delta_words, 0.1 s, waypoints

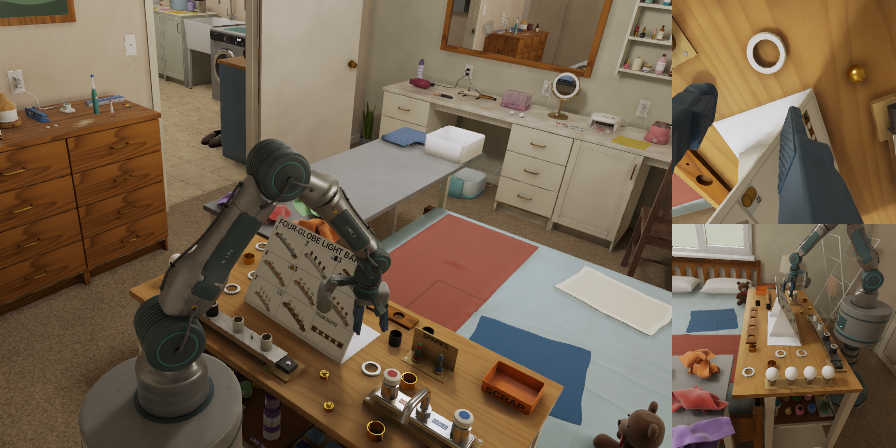R 134 933 1180, -3 99 12, -98 -1 -18, 58. Base. Camera 1863, 3 46 89, 100 -7 0

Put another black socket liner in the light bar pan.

R right 33 down 6 away 6 ccw 11 B500500500
